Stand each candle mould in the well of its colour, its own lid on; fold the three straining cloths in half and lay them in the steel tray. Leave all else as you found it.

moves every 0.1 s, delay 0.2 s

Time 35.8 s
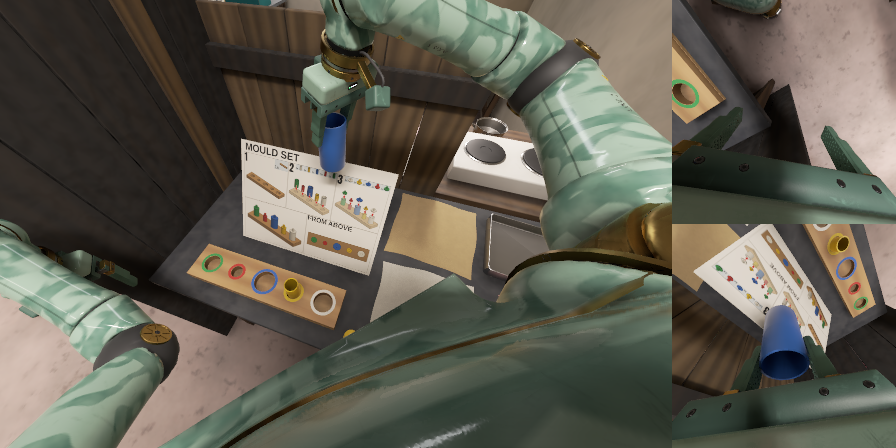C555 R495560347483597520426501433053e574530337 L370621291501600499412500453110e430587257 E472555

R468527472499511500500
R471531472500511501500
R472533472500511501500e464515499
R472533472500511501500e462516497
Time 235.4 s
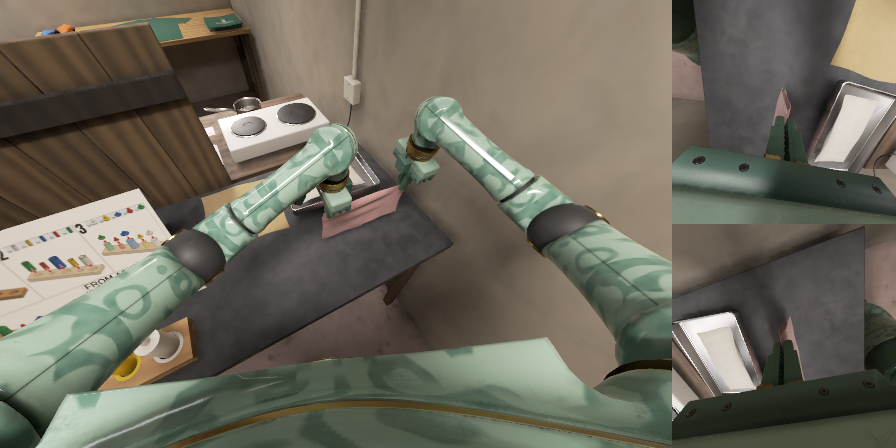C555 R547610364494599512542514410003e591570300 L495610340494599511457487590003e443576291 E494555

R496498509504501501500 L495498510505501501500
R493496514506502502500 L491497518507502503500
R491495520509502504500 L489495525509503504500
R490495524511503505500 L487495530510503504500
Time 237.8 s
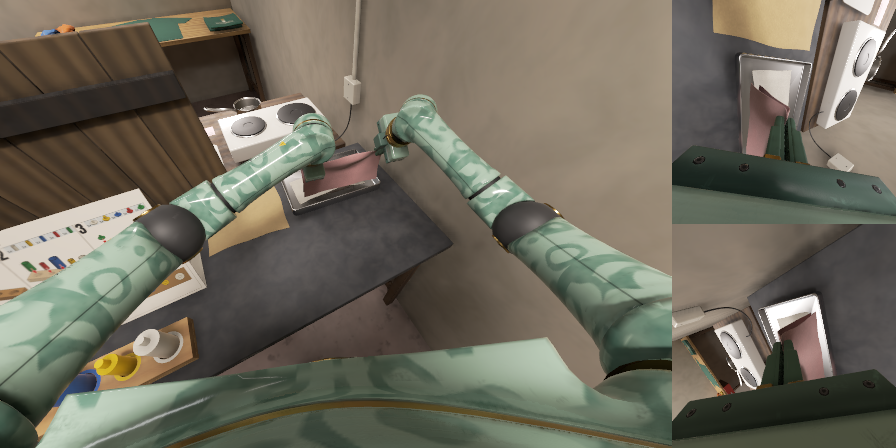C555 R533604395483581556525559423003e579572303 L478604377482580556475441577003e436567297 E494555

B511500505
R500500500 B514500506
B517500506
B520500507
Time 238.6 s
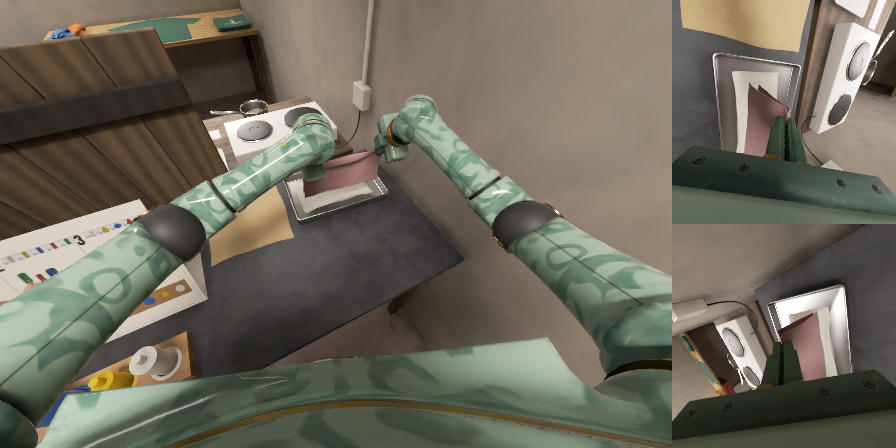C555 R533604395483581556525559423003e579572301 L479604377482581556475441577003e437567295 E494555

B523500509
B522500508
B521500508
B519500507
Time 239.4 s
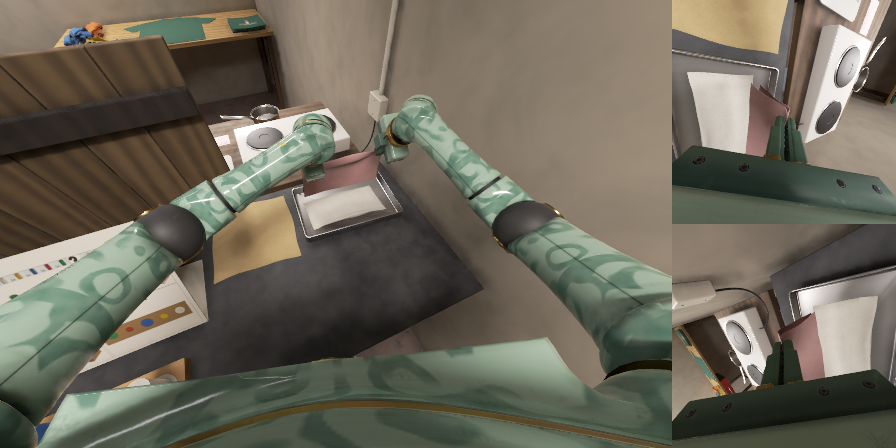C555 R533604395483581556525559423003e579572302 L479604377482581556475441577003e437567296 E494555

hold
hold
hold
hold
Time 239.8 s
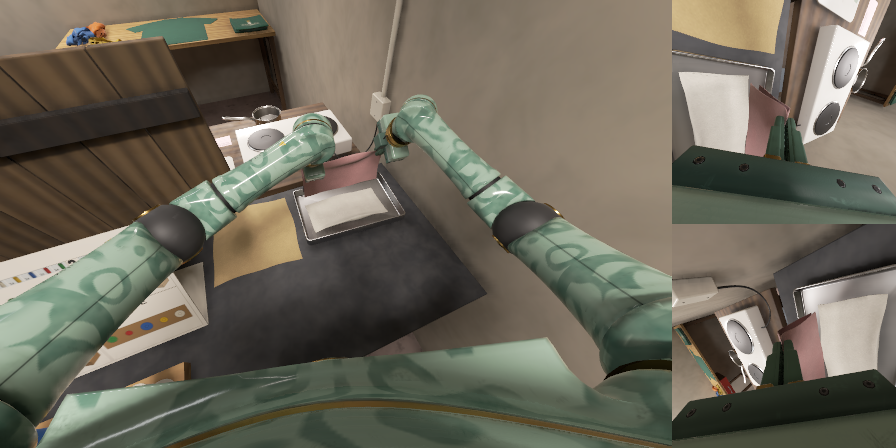C555 R533604395483581556525559423003e579572303 L479604377482581556475441577003e436567296 E494555

hold
R499502502 L499502502
R499505504501500501500 L499505504501500500500
R498508506502500501500 L498508506502500500500
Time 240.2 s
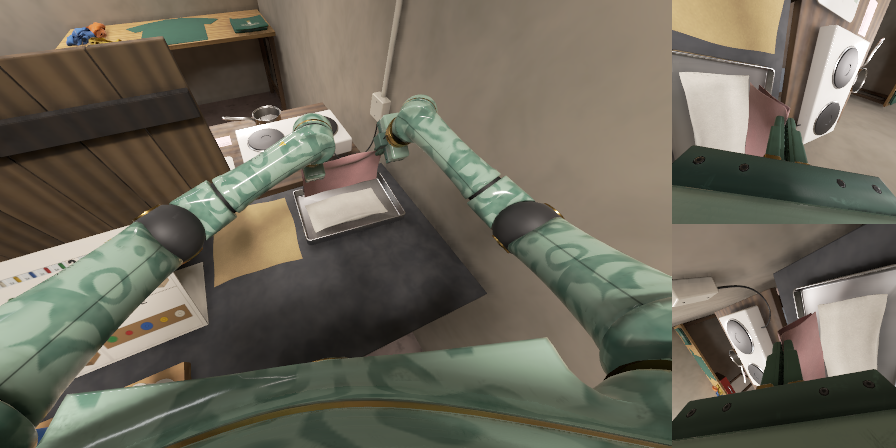C555 R533604395483581556525559423003e579572303 L478604377482581556475441577003e436567296 E494555

R498511508503500501500 L498512508502500500500
R496514510503500501500 L497514510502500501500
R496517511503500501500 L497516512503500501500
R497518511503500501500 L497518511503500501500
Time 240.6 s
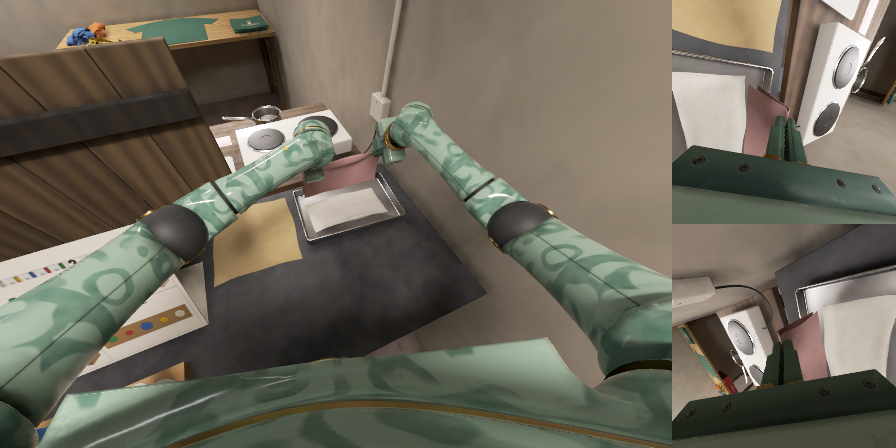C555 R532608398482579559524561425003e577573303 L478609381481579558476439575003e437567297 E494555

R498518508 L498519508503501500500
R500518501 L499519501
R501519495 L501519494500500500500
R503518489 L503517489499500500500
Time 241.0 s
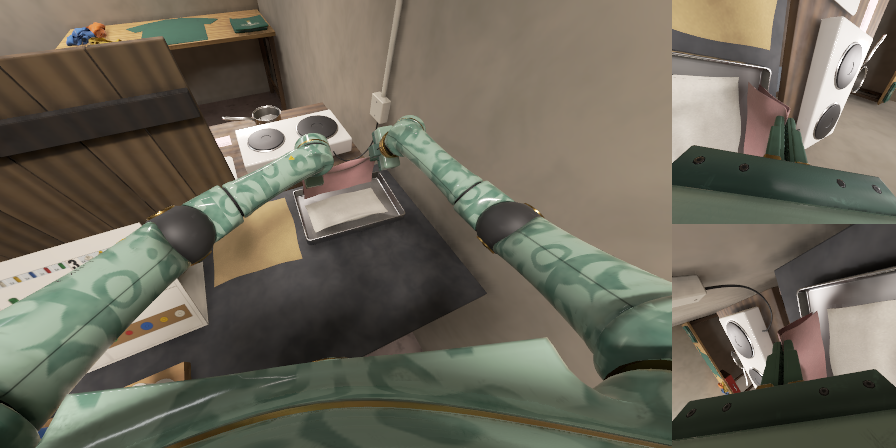C555 R531617402481577560523564426003e573574304 L476617385481577561477436573003e440567296 E494555

R505515485499500499500 L505515485498500500500
R505513483498500499500 L505513483498500499500
R505512483497500499500 L505512483498500499500
R505513482497500499500 L505513482497500499500
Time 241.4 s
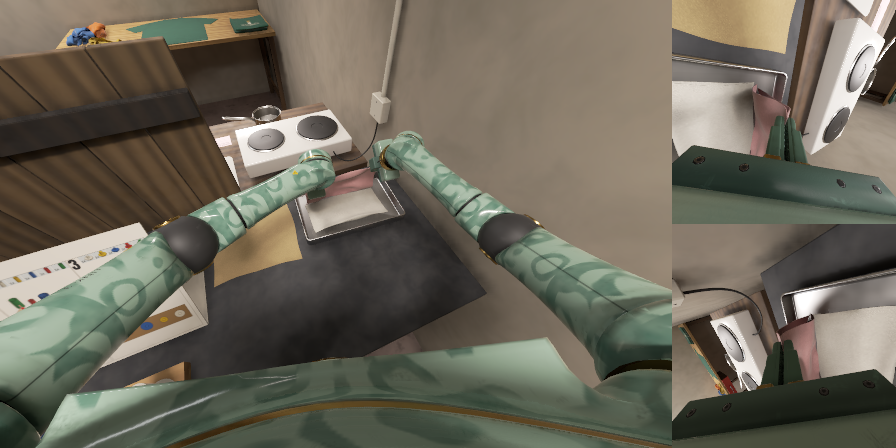C555 R532624397481578560524563426003e575577301 L478624380481578560477437574003e440571294 E494555

R506513482497500499500 L505513482497500499500
R506513483497500500500 L506513483497500499500
R505513483497500500500 L505513483497500499500
R505513483497500499500 L505513483497500499500
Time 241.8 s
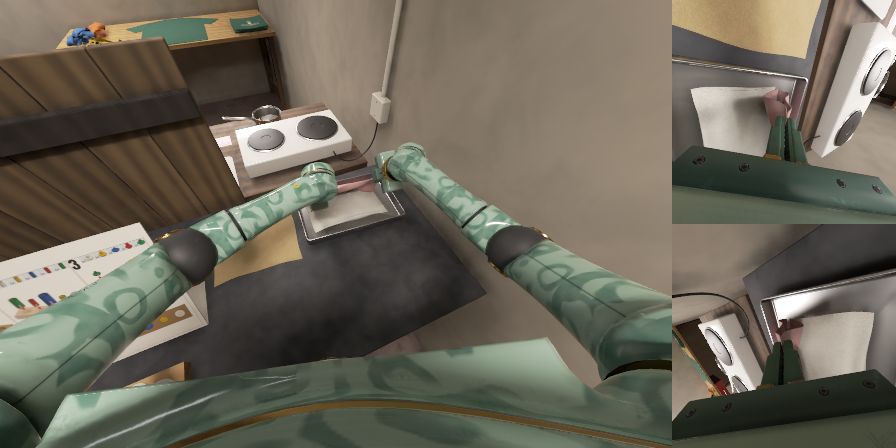C555 R535630390482581556525559423003e579581296 L480630373482580557476441577003e439576291 E494555

R505514484 L505514483497500499500e499506496
R505515484497500499500 L505514484497500499500
R505515484497500499500 L504515485497500499500
R505515484497500499500 L504515484497500499500
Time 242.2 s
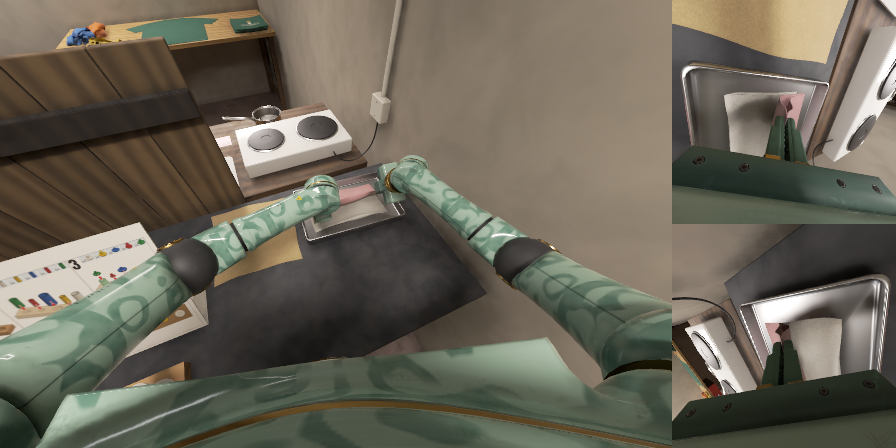C555 R537636383483583554525556421003e582584292 L483636366484583553475444579003e439579289 E494555

R504514485497500499500 L505514485497500499500
R504513487497500499500 L504513487497500500500
R503510490498500499500 L503510490498500500500
R502507493498500500500 L502507493
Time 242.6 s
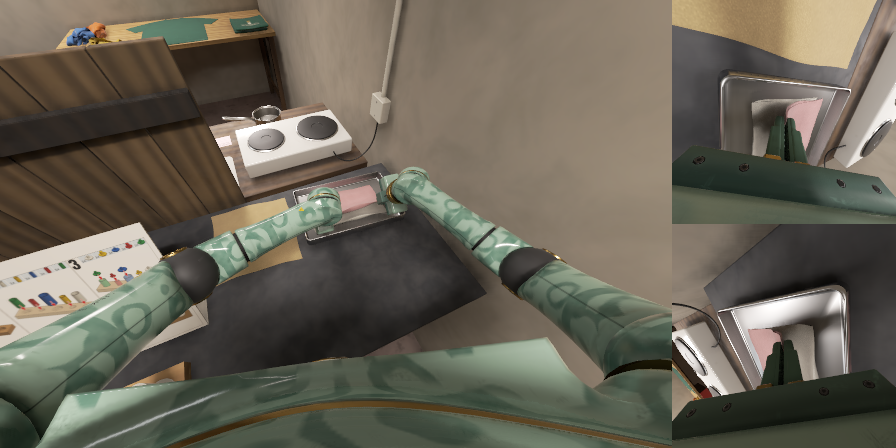C555 R539642377484585550526552419003e585586289 L485642360485586549474448582003e438582286 E494555

R501504495 L501504495499500499500
R501502498 L501502497
hold
hold
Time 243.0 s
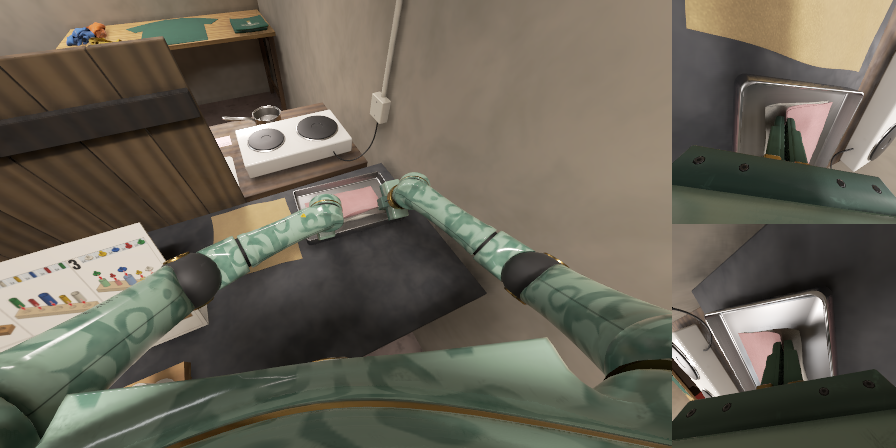C555 R540645374485586548526550417003e586587287 L485645357485587548474450582003e439584285 E494555

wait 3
R499499500 L500499500
hold
L499499500
hold
L500499500
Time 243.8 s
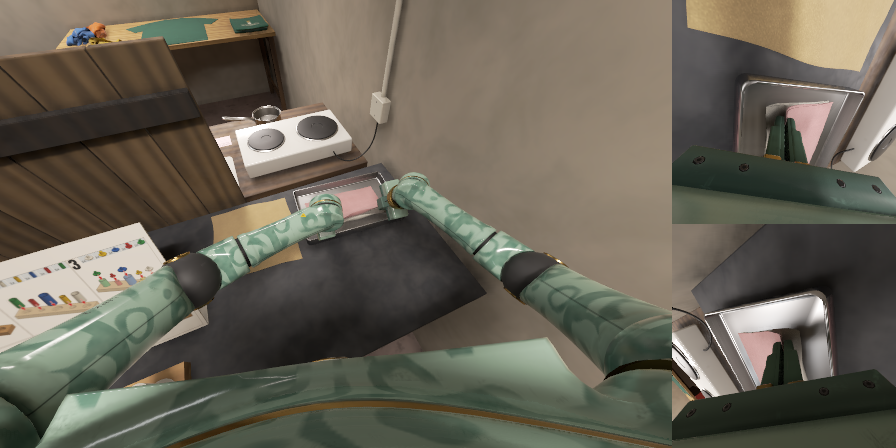C555 R540645374485586548526550417003e586587287 L485645357485587548474450583003e439584285 E494555

R500499499500500500519 L500499500500500500519
hold
hold
hold
hold
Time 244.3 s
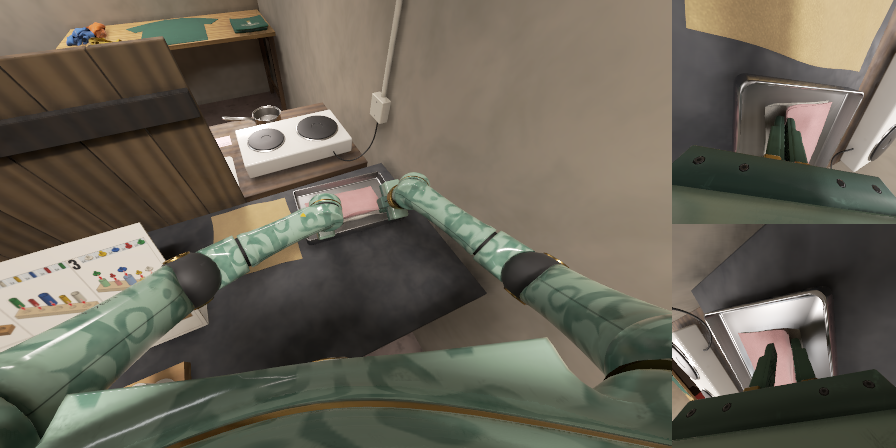C555 R540645374485586548526550417022e586587287 L485645357485587548474450583003e439584285 E494555

hold
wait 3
R501496498500499499500 L501496497
R502491495499499499500 L502491495
R503485491 L502486492499499500500
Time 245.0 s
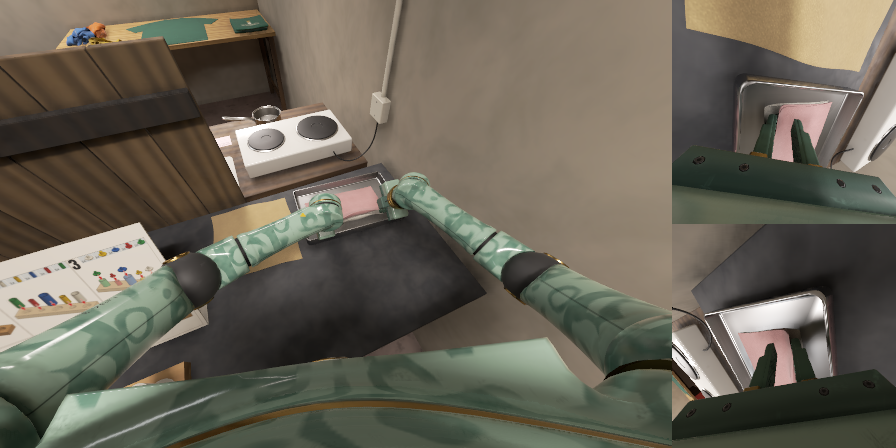C555 R540645374485587548526550417022e586587287 L485645357485587548474450583022e439584285 E494555

R503481489498500499500 L503481489498499500500
R501479487495500498500 L501478487495500499500
R498479485492500498500 L498478485492500498500
R492485487489500497500 L493486487489500497500
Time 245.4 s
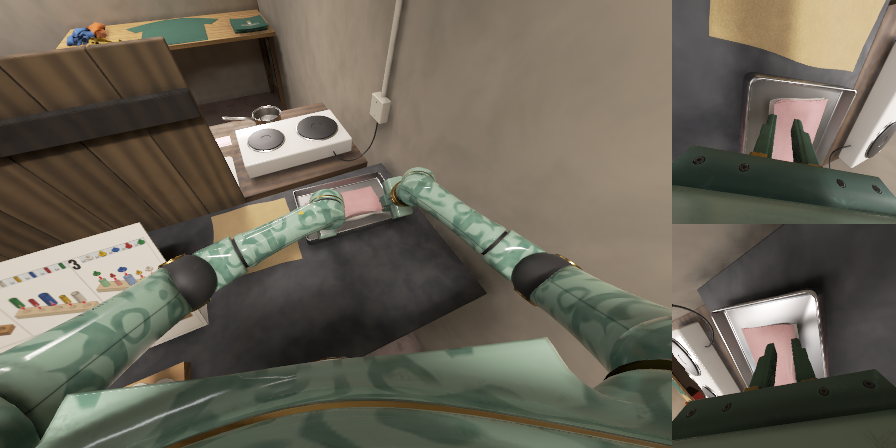C555 R541638370486588546527548416022e589586286 L486638353485588546473452583022e437584284 E494555

R487494489486500496508 L490494490487500496508e491496503
R485499491485500495500 L488499492485500496500
R485500491485500495510 L486499493485500496507
R485499491485500495500 L486499492485500495500
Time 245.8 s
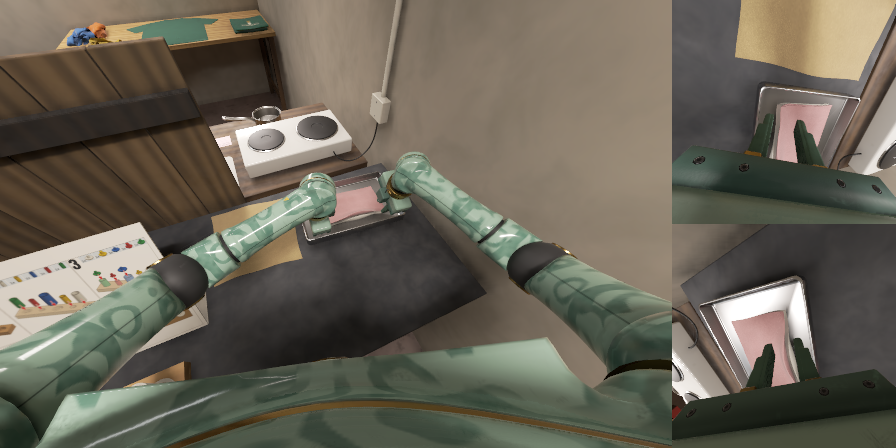C555 R537633365490595530529532410030e587584290 L483633348490595531471468590030e434584284 E494555

R485499492485500495507 L487500492485500495508
R487500493487500496500 L489501494487500496500
R490500494490500497508 L492500495490500497507
R494499495493500498500 L494499496493500498500
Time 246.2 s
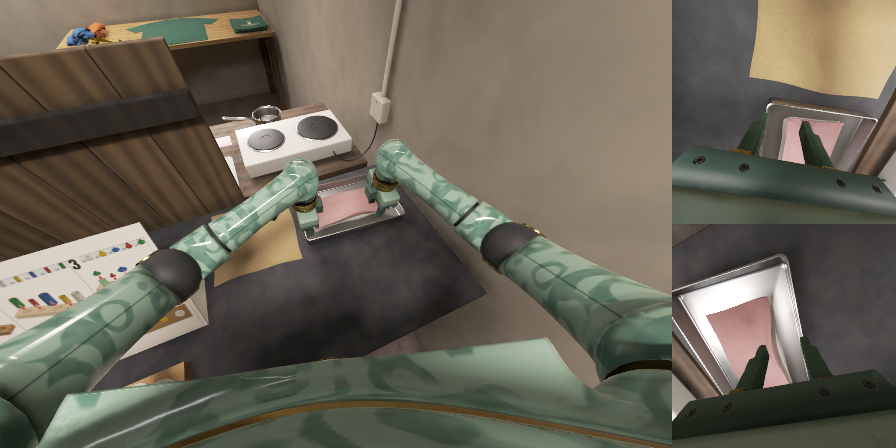C555 R531633362497600509530510405045e576580298 L478633345497600509470490595045e431582286 E494555

R496498497496500498500 L496499497496500499500
hold
R499500499
hold
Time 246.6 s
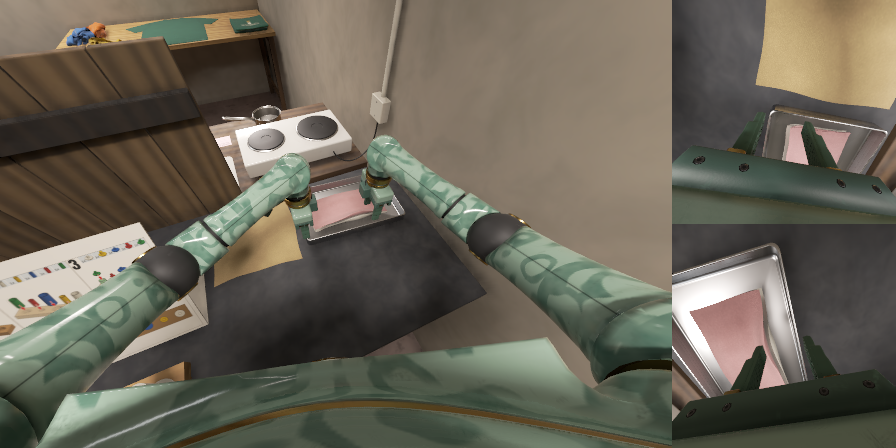C555 R528633360500600500530500405053e570578301 L476633344500600500470500595052e431581287 E494555

hold
R500499500 B499500500
B491499503
B476498508
B462497512
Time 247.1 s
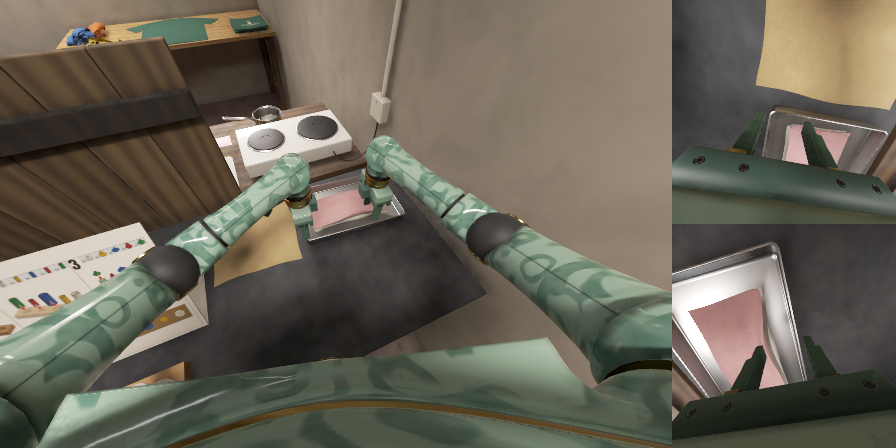C555 R528633360501600500530500405053e570578301 L475633344500600500470500595052e431581286 E494555

B456496514
L500498498500500500500 B459497513
B469498509
B485499504
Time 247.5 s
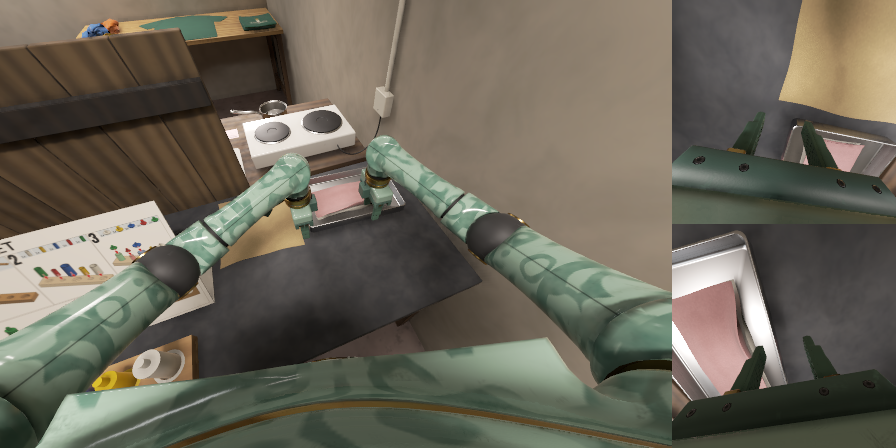C555 R528633361500600500531500405053e570578302 L476633344500600501470499595052e431581287 E494555

hold
hold
hold
hold
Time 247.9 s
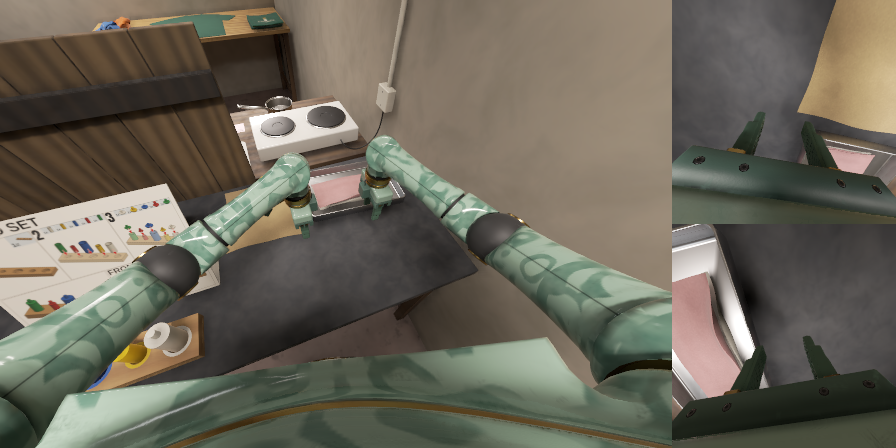C555 R528633360500600500531500405053e570578301 L475633344500600500470500595052e431581287 E494555

hold
hold
hold
hold
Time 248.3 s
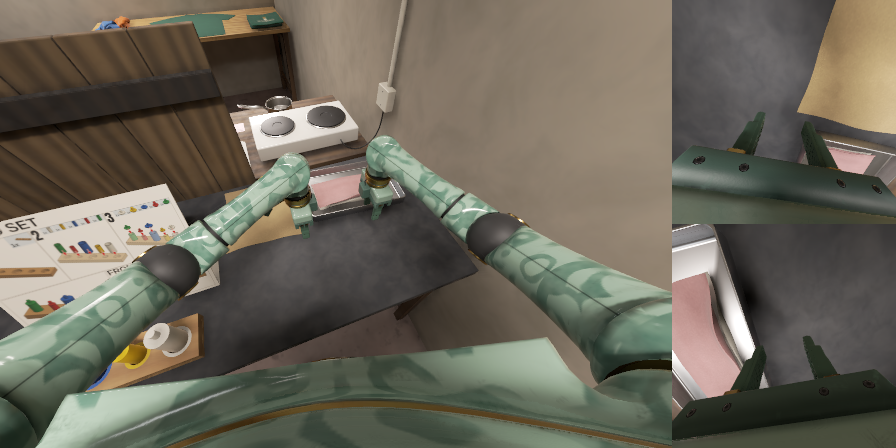C555 R528633360500600500530500405053e570578301 L475633344500600500470500595052e431581287 E494555

hold
L495501501
L488502503
L480503505
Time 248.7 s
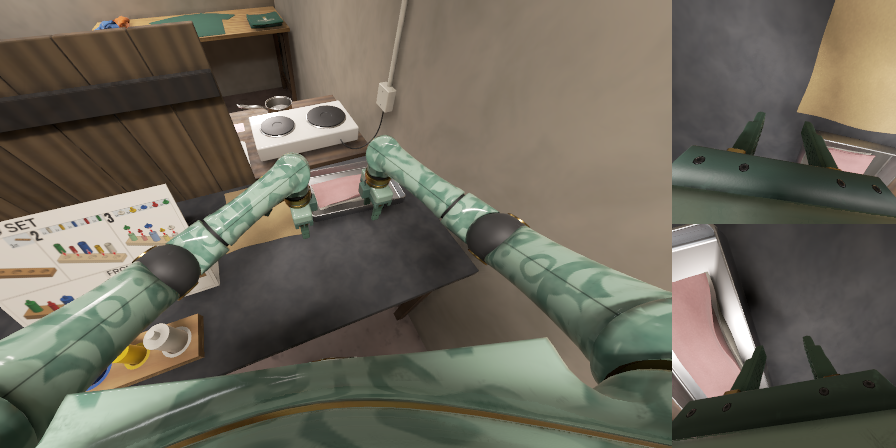C555 R528633360500600500530500405053e570578301 L475633344500600500470500595052e431581287 E494555

L476504507
L471505509
L468506510
L466506509500501500500
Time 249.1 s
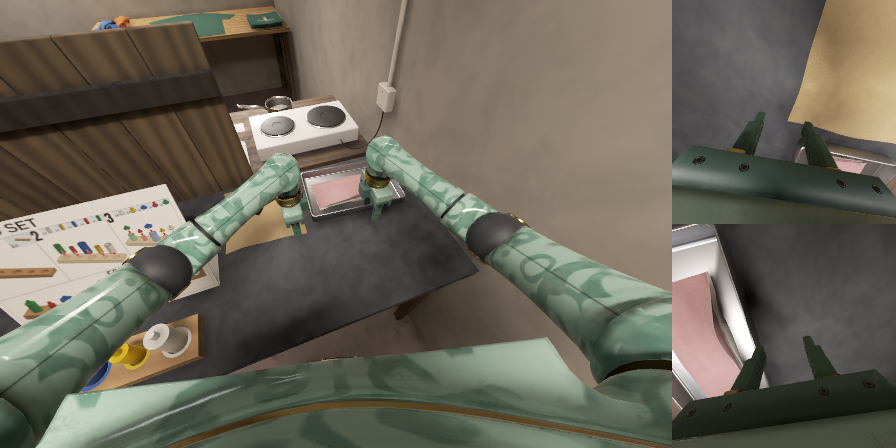C555 R528633360500600500530500405053e570578301 L468635346500600500470500595052e427581286 E494555

L467506509
L468508509
L470510509
L477514507
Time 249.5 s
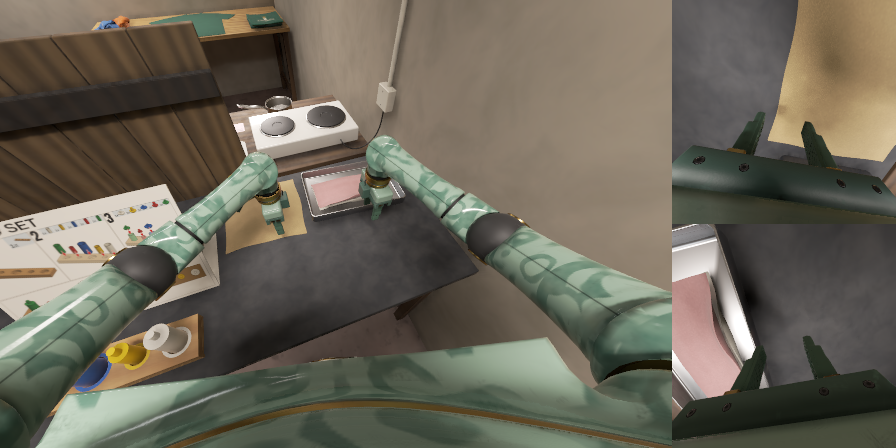C555 R528633360500600500530500405053e570578301 L454638350500600500471500596052e421579286 E494555

L485516504501500500500
L492514501
L496510500
hold
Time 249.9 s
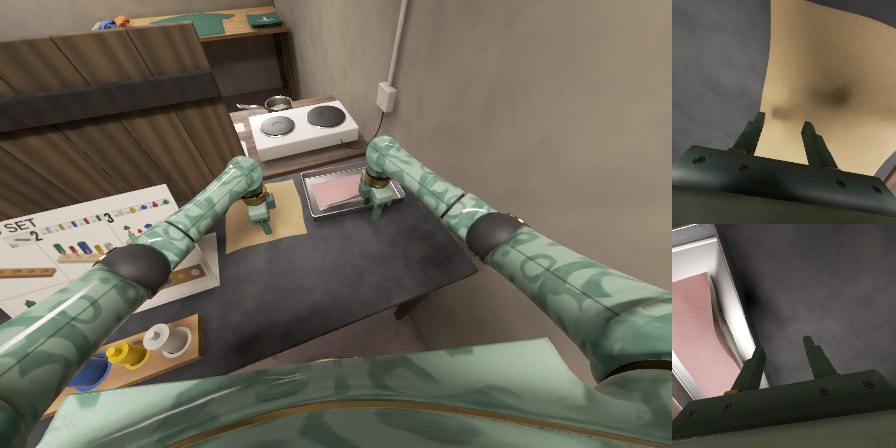C555 R528633360500600500530500405053e570578301 L444644353500600500471500596052e419579286 E494555

L500501500
L500500500
hold
L500500499
L500504499
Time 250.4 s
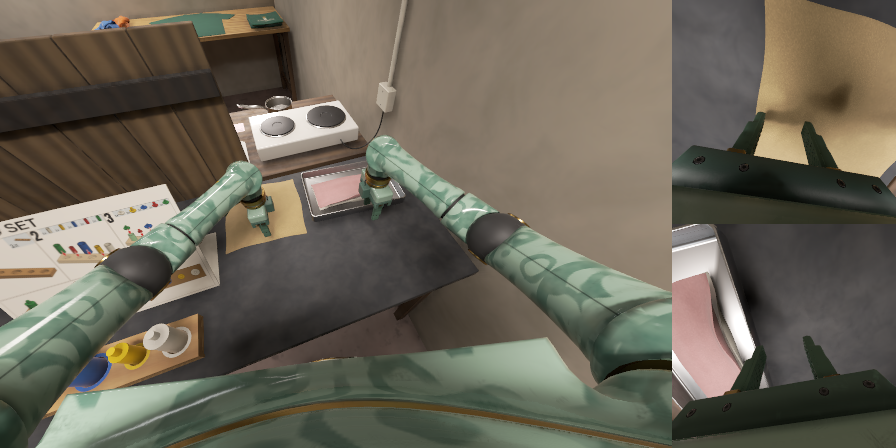C555 R528633360500600500530500405053e570578301 L443646353500600500471500596052e420579285 E494555

L500509499
L501512500
L501511500
L500506500
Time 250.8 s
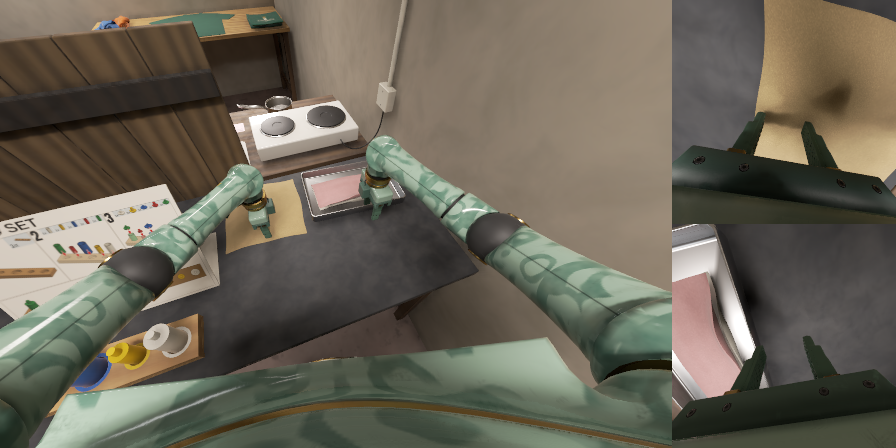C555 R528633360500600500530500405053e570578301 L443649353500600500471500596052e421580285 E494555

L500503499
hold
hold
L500503499500500500494
hold
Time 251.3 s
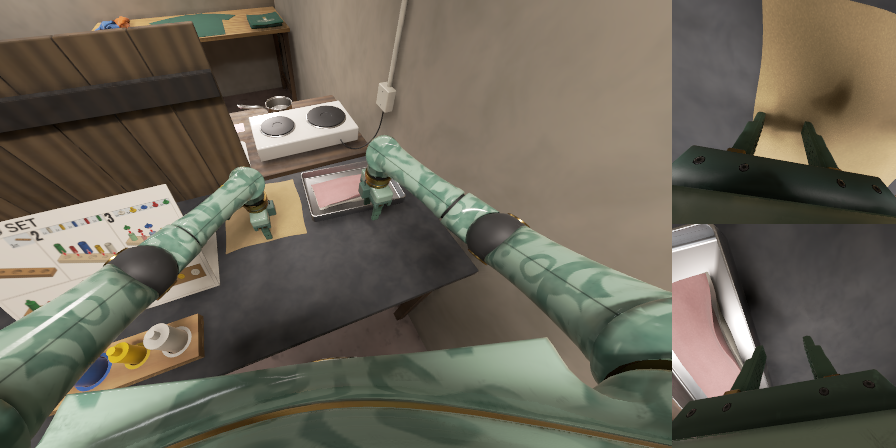C555 R528633360500600500530500405053e570578301 L443651353500600500471500596052e422580286 E494555

hold
hold
L500503500501500500494
hold
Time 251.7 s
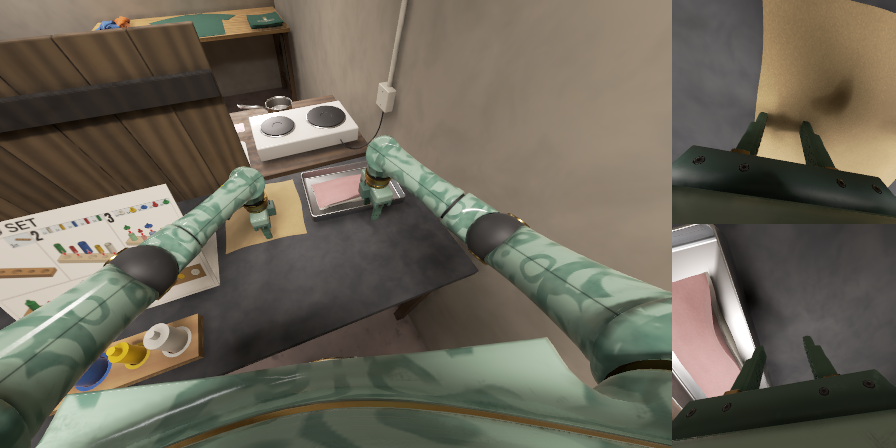C555 R528633360500600500530500405053e570578301 L443651353500600500471500596047e422580286 E494555

hold
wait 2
L500500500500500500500
hold
hold
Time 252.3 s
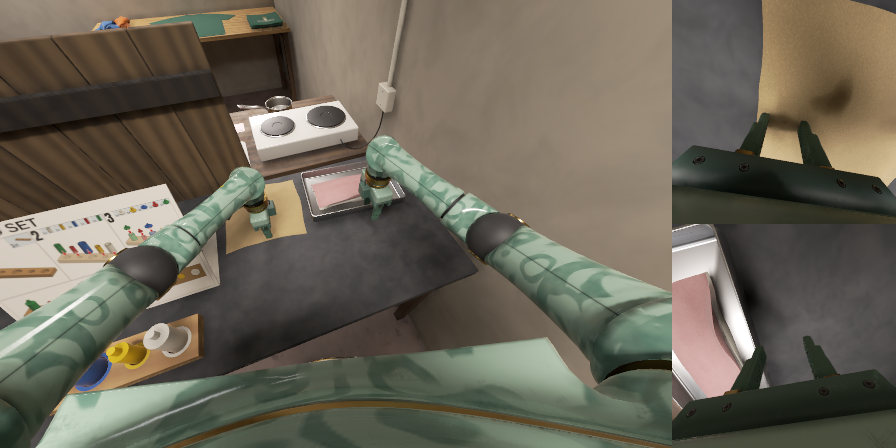C555 R528633360500600500530500405053e570578302 L443651353500600500471500596041e422580286 E494555

hold
hold
L500502500500500500496
L500503500500500500490
hold
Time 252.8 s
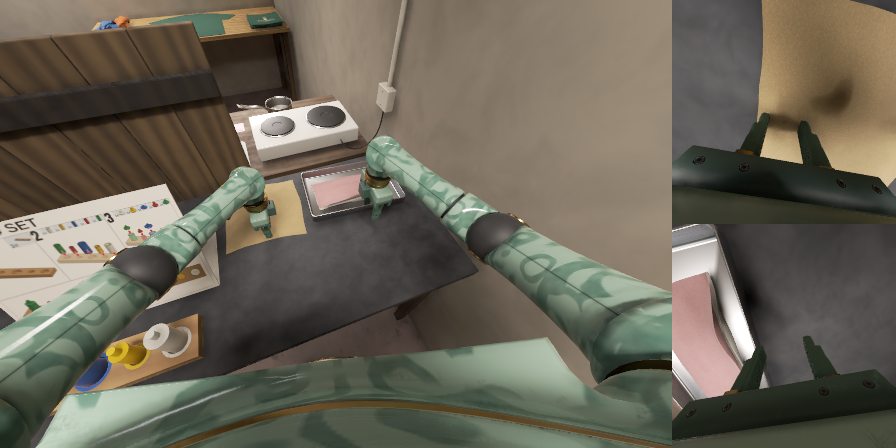C555 R528633360500600500530500405053e570578301 L443651353500600500471500596041e422580286 E494555

hold
L500503500500500500494
hold
hold
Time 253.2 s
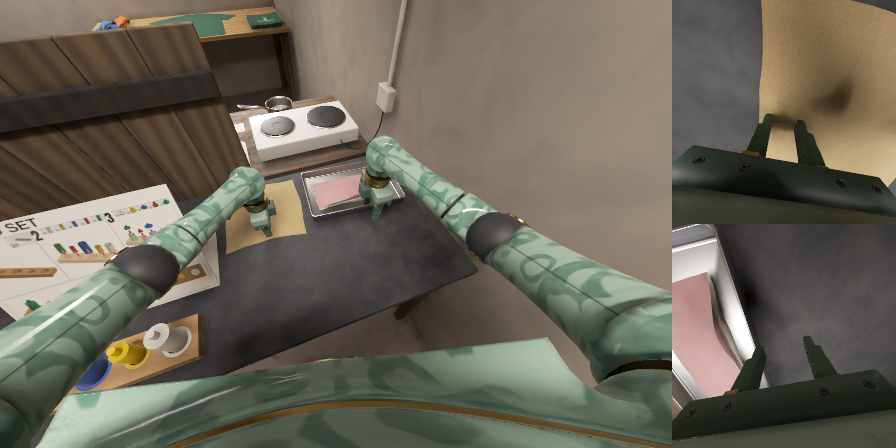C555 R528633360500600500530500405053e570578301 L443651353500600499471501596032e422579286 E494555

hold
hold
L500500500
hold
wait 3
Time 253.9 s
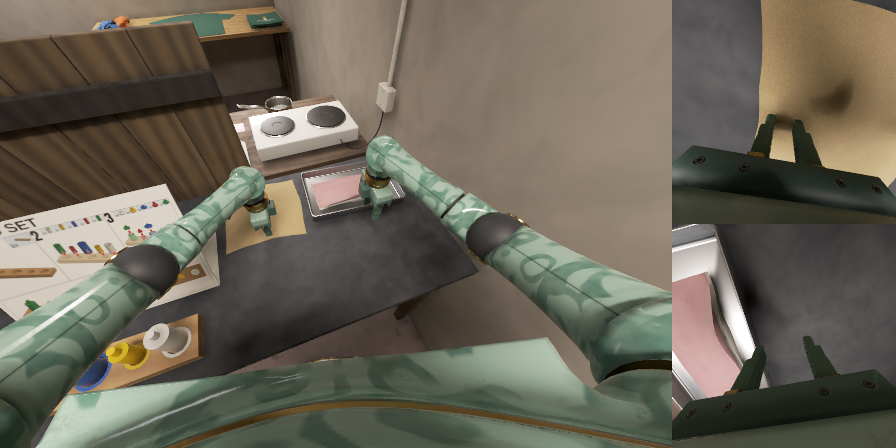C555 R528633360500600500531500405053e570578301 L443651353500600499471501596026e422579286 E494555

L500502500500500500496
L500503500500500500490
hold
hold
L500503500500500500495
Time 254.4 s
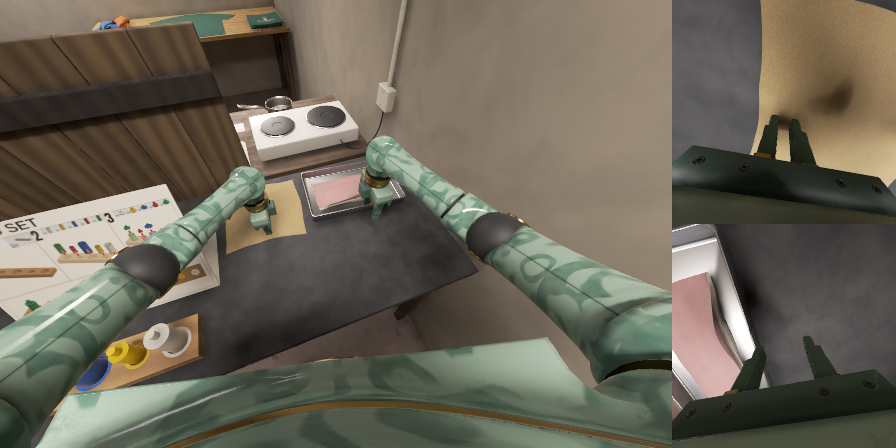C555 R528633360500600500530500405053e570578301 L443651353500600499471501596016e423579286 E494555

hold
hold
hold
L500503499500500500494
L500503499500500500494
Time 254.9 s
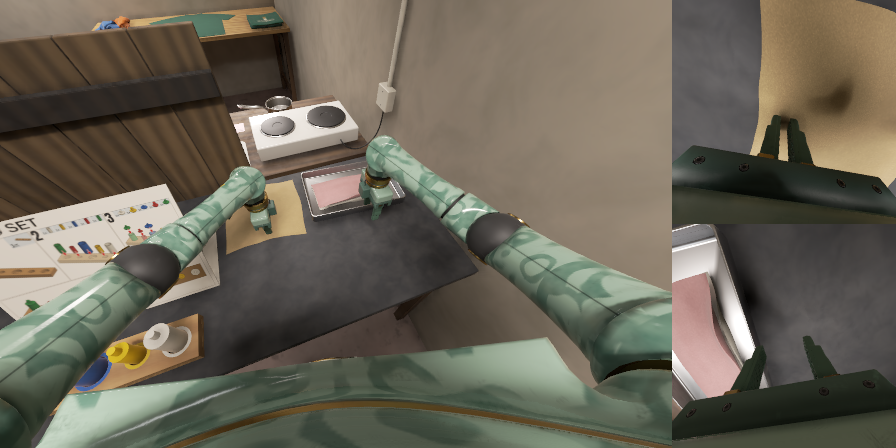C555 R528633360500600500530500405053e570578301 L443651354500600499471501596012e423579287 E494555

hold
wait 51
L500502497
L501502495
L502502492
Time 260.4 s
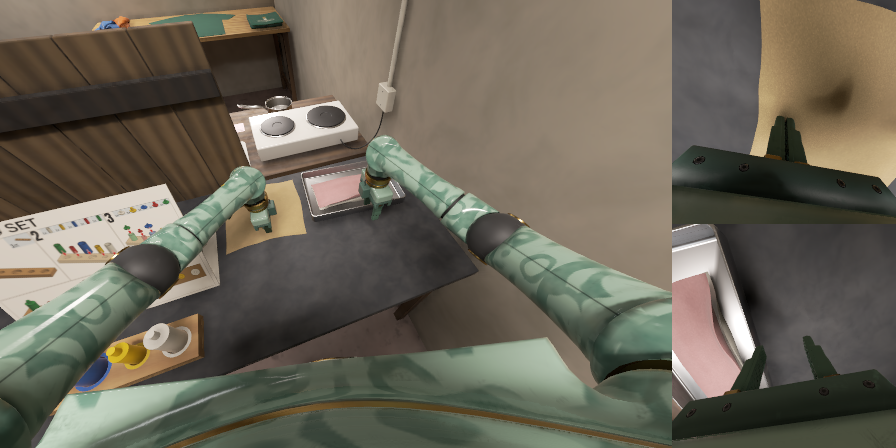C555 R528633360500600500530500405053e570578301 L443651354500600499471501596002e423579286 E494555

L504502489
L505502488
L505502488
L504502488
